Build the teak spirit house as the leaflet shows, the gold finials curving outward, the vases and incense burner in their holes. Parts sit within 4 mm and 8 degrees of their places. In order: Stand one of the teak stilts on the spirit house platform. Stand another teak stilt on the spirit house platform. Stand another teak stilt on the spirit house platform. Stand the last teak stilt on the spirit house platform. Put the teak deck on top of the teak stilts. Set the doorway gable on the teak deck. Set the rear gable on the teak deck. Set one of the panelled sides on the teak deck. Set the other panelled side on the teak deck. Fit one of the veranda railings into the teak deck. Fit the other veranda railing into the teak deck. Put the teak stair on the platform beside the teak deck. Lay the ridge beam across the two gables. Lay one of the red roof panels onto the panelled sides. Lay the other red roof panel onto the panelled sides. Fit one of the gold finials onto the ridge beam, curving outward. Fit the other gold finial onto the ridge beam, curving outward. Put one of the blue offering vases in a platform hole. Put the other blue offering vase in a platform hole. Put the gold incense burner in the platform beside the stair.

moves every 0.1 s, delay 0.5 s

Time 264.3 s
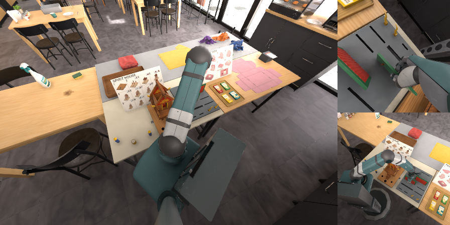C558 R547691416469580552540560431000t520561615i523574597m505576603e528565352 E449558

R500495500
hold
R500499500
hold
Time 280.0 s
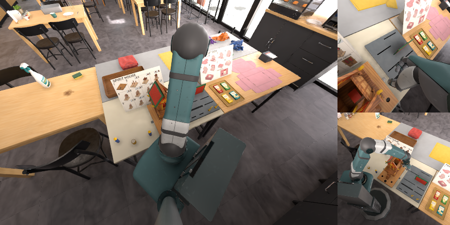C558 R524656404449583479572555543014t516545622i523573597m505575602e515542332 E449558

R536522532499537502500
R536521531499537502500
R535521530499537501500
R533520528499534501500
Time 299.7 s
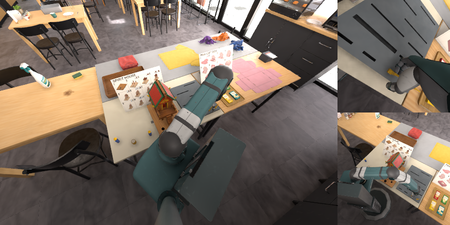C558 R594708389526583450476556579015t516542622i523571599m505573606e554582347 E449558

Rt503514491
Rt503514490
Rt503515489
hold
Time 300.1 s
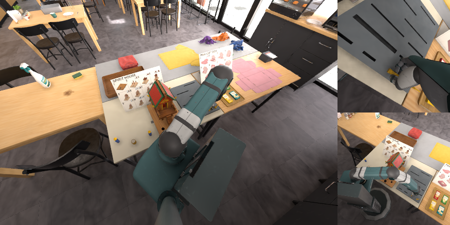C558 R594708389526583450476556579001t519557616i523571599m505573606e554582348 E449558

hold
R500497501
R500492501
R500487501
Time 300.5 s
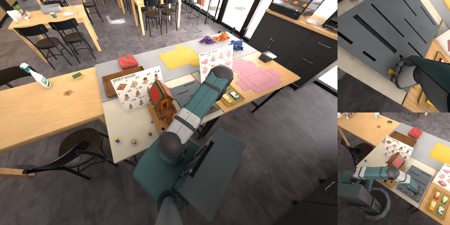C557 R594708389526583450476556579000t519559616i523573599m505573606e554582348 E449558

R500484500
R499484500
R499487500
R500491500
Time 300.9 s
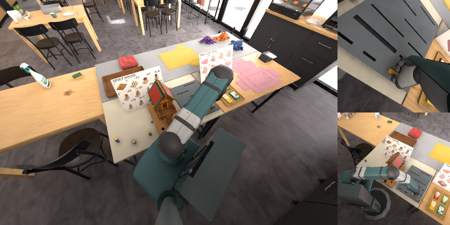C558 R594707389526583450476556579000t519559615i523574600m505573606e554581347 E449558

R500496500
R500498500
hold
hold
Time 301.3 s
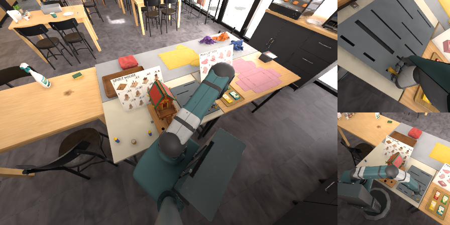C558 R594700389527583450476556579000t519560615i523574599m505573606e552576346 E449558

hold
R496497501500498500500
R490492502500496500500
R481486504500493500500
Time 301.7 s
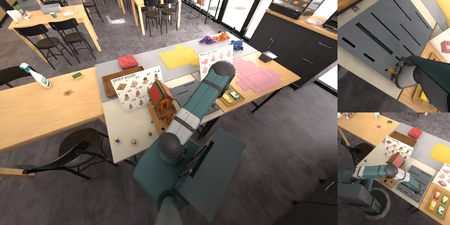C558 R594699389526583450476556579000t519560615i523574599m505573606e552575345 E449558

R472481506500490500500
R464475508500487499500
R459471510500484499500
R457470510499484500500
R456470510499484500500
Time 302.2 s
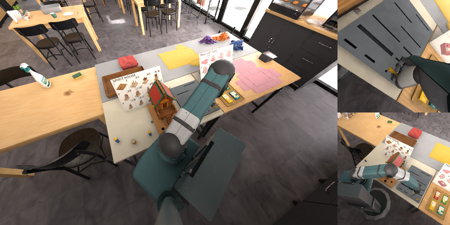C558 R591696389529582451473556578000t519560615i523574599m505573606e549572345 E449558

R455470511499483500500
R455470510499483500500
R456470510500483499500
R456470511500482499500
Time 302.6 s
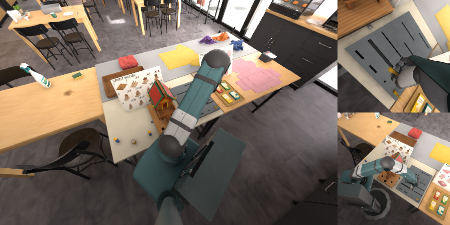C558 R576685393540582459457556571000t519560615i523574599m505573606e537560344 E449558

R455470510499482500500
R455471511499483500500
R455471510499483499500
R455471510500482499500
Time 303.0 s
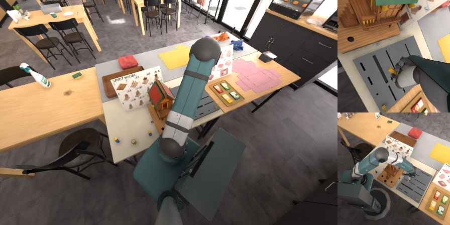C558 R557672398550581470441557557000t519560615i523574599m505573606e524550340 E449558

R455471510500482499500
R456471510500483499500
R456471510500483499500
R455471509500483499500
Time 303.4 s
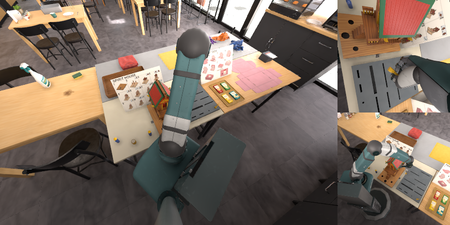C558 R538659403557581484429558539000t519560615i523574599m505573606e513544334 E449558

R455472509499483499500
R456472509500484499500
R455473509500484499500
R456475508500484499500
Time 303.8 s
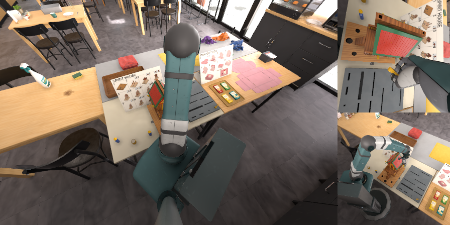C558 R518646407560580501421559519000t519560615i523574599m505573606e505540329 E449558

R461482507500486499500
R468490505500488500500
R478500504500492500500
R488507502500496500500
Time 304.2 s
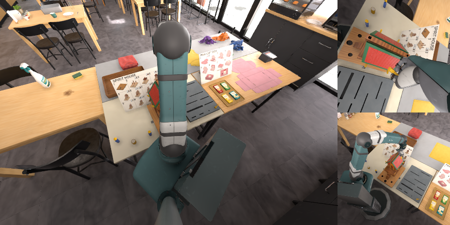C558 R499633412559579516420560498000t519560615i523574599m505573606e498538326 E449558

R495508501
R498505500
R500503500
hold
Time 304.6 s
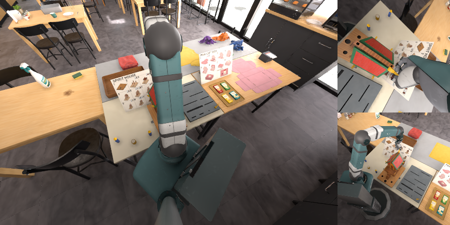C558 R483626415555579528423561482000t519560615i523574599m505573606e494539327 E449558

hold
hold
hold
hold
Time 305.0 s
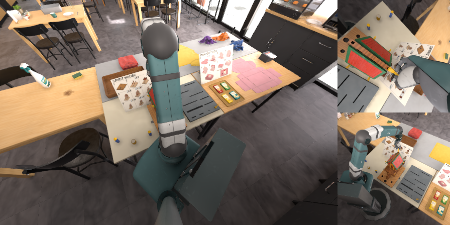C558 R480629415555579529423561480000t519560615i523574599m505573606e493540328 E449558

R500500500500499500500
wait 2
R500503500501500500500
R501506501
R501507501
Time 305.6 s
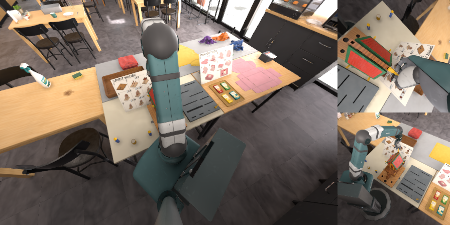C558 R481629415554579529423561480000t519560615i523574599m505573606e493540328 E449558

R500507501
R500506500
R500505500
R500503500
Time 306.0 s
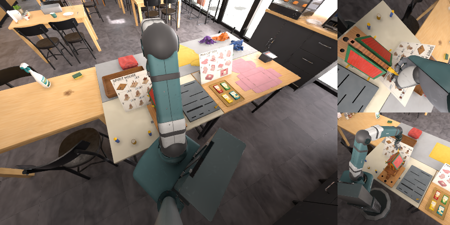C558 R481631416554578530423561480000t519560615i523574599m505573606e493540328 E449558

hold
hold
hold
R499502500
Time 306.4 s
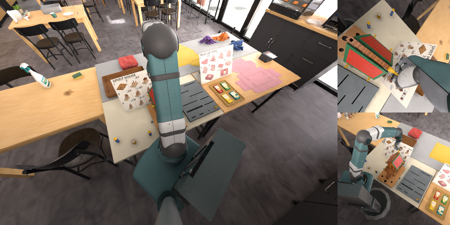C558 R481633416554578530423561480000t519560615i523574599m505573606e493541329 E449558

R498503500
R498504499
R498504499
hold
hold
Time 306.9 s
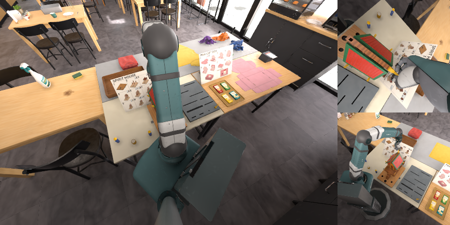C558 R481634416554578530423561480000t519560615i523574599m505573606e493541330 E449558

hold
R500500500t497480509i500499500
Rt499480509
Rt500479509
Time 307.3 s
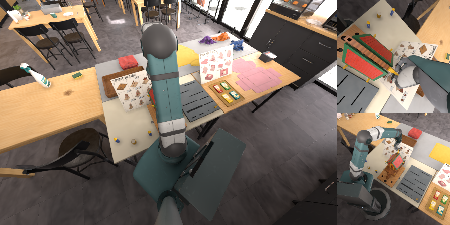C558 R480635415554578530423561480000t519560615i523574599m505573606e492541330 E449558

Rt499483504i500501500
Rt497488502
hold
Rt498497500
hold
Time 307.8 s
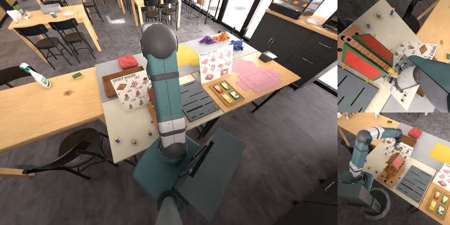C558 R480635416554578530423561480015t518543623i523573599m505573606e493541330 E449558

hold
R499496499
R497491499
R498483499
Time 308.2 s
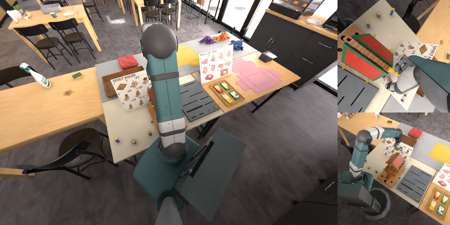C558 R480635416554578530423561480027t516531625i523574599m505573606e493541330 E449558

R500475499
R506471499500502500500
R513473499500505500500
R525482498500509500500
R537494496500512500500
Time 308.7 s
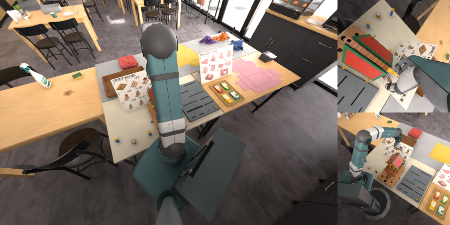C558 R479633415554579530423561480027t516531625i523574599m505573606e493540329 E449558

R546505495499515501500
R550513494499517501500
R550519495500517501500
R549522494500517501500
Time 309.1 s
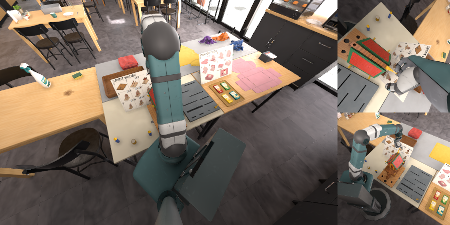C558 R483621415555579528422560484027t515531625i523574599m505573606e495538325 E449558

R549523494500517501500
R549524494500517501500
R549524494500517501500
R549524494500516501500
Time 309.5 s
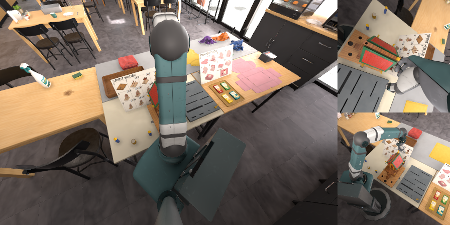C558 R503624412559579513420560502027t515531625i523574599m505573606e502537324 E449558

R549524493500516501500
R549524493500517501500
R549523494500517501500
R549524494500516501500
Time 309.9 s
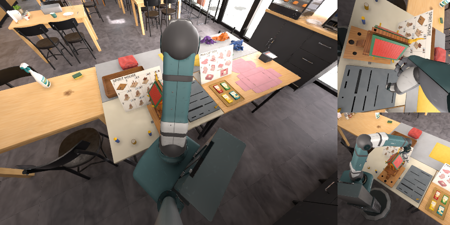C558 R525635409560580497423559523027t515531625i523574599m505573606e509539328 E449558

R549525494501516500500
R548524494501516500500
R548524494500516501500
R548524494500515500500
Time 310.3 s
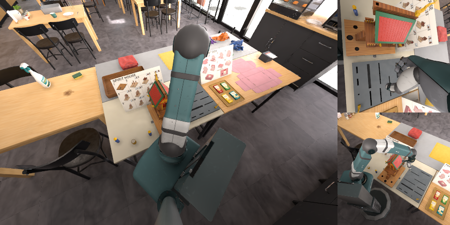C558 R546646406556581482430558542027t515531625i523574599m505573606e518543333 E449558

R548524494501515500500
R548524494501515500500
R547526494501514500500
R546528495500513500500
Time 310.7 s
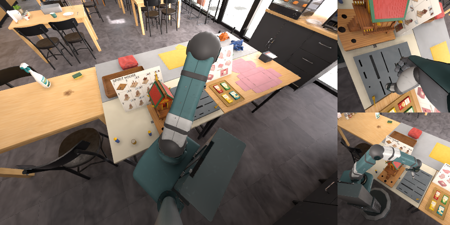C558 R567656403549581468443558558027t515531625i523574599m505573606e530551338 E449558

R543532495500512500500
R539535495501511500500
R532536496501509500500
R524535498501507500500
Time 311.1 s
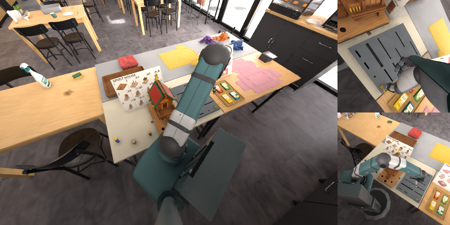C558 R588667400539582458457557570027t515531625i523574599m505573606e542562342 E449558

R514529499501504500500
R505521500
R501512500
R501506500500500500500
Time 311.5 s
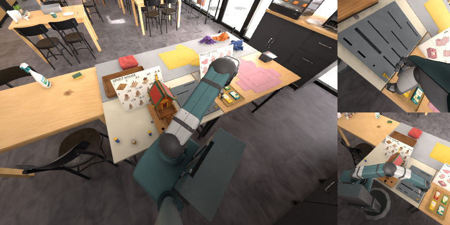C558 R605682397530582451470557577027t515531625i523574599m505573606e554577345 E449558

hold
hold
R499500500
hold
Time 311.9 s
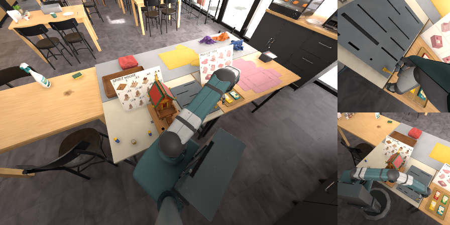C558 R611693397527582450474556579027t515531625i523574599m505573606e557586346 E449558

hold
R500505499501501500500
R499510499
R499517499
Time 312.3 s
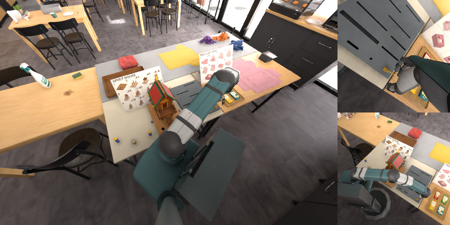C558 R611694397527582450475556579027t515531625i523574599m505573606e558586346 E449558

R500522500
R500522500
R500520499
R501514498
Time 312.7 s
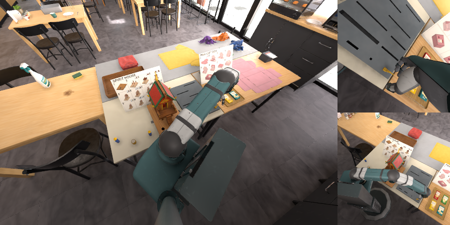C558 R611696397527582450476556579027t515531625i523574599m505573606e558587347 E449558

R501508498
R500504498
R500501499500500500500
hold
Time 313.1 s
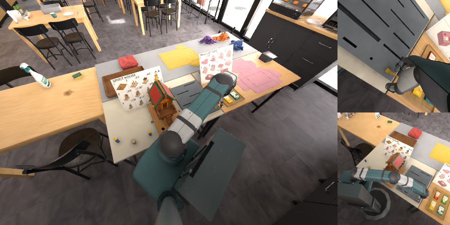C558 R611706396527582450475556579027t515531625i523574599m505573606e559594348 E449558

hold
Rt500508500
Rt502520494
Rt503520493
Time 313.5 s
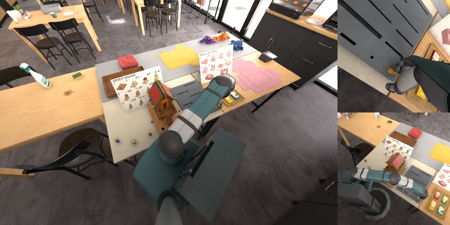C558 R611708396527582450476556579027t515531625i523574599m505573606e560595348 E449558

Rt503520492
Rt503516492
hold
hold
Rt502508494
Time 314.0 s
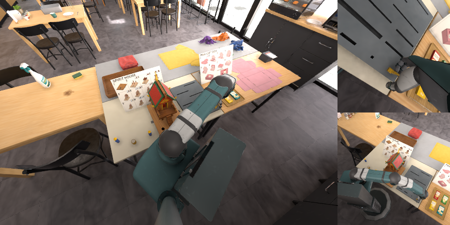C558 R611708396527582450476556579015t516543622i523574599m505573606e560595348 E449558

Rt503511492
Rt503513490
Rt503514489
Rt503514490
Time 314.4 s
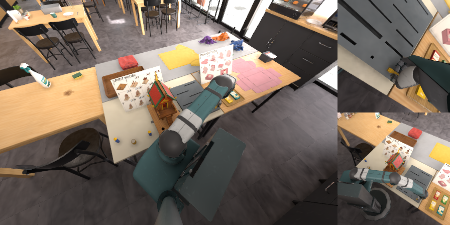C558 R611708396527582450476556579000t519559615i523574599m505573606e560595348 E449558

Rt503512492
R499497500
R499492500
R500487501
